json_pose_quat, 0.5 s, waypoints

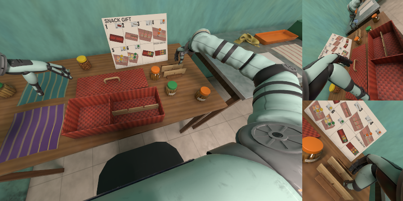R 596 -359 130, 0 0 -100, 100 2 0, 26, tips 12 20 104, 18 58 106, 4 59 105. L 450 222 252, 0 0 -100, -57 82 0, 81, tips 13 10 103, 18 -89 104, 3 -90 105. Base. Head -17 52. Camera 134 -23 543, 48 -18 -86, -29 -96 4
{"right": {"position": [0.596, -0.359, 0.130], "rotation": [0.001, 0.701, 0.713, -0.001], "gripper": 0.026, "thumb": [0.012, 0.020, 0.104], "index": [0.018, 0.058, 0.106], "middle": [0.004, 0.059, 0.105]}, "left": {"position": [0.450, 0.222, 0.252], "rotation": [0.001, -0.301, 0.954, -0.001], "gripper": 0.081, "thumb": [0.013, 0.010, 0.103], "index": [0.018, -0.089, 0.104], "middle": [0.003, -0.090, 0.105]}, "base": [0.000, 0.000, 0.000], "head": [-0.300, 0.902]}

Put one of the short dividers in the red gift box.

{"right": {"position": [0.598, -0.364, 0.046], "rotation": [0.001, 0.699, 0.715, -0.001]}}
